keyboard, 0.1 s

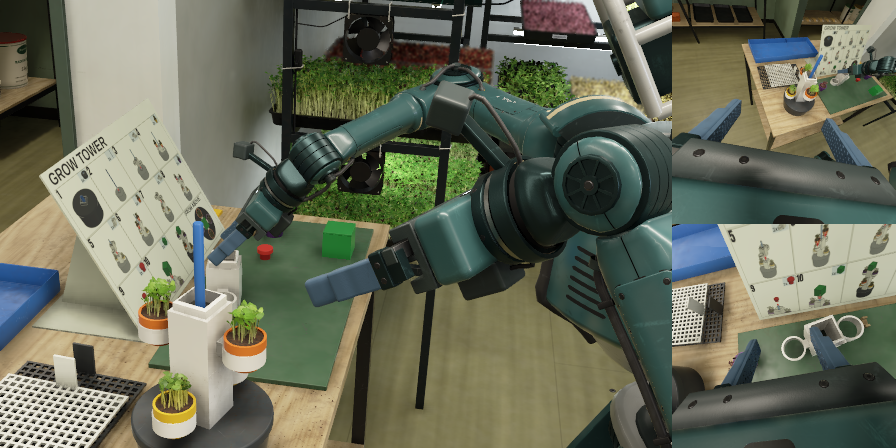R -150 590 1202, -66 75 9, 13 0 99, 68. L 42 298 587, -64 56 52, 63 1 78, 110. Base. Camera 737, 2 41 91, 100 -4 0

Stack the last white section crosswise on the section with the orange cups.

B -1 -3 0.0
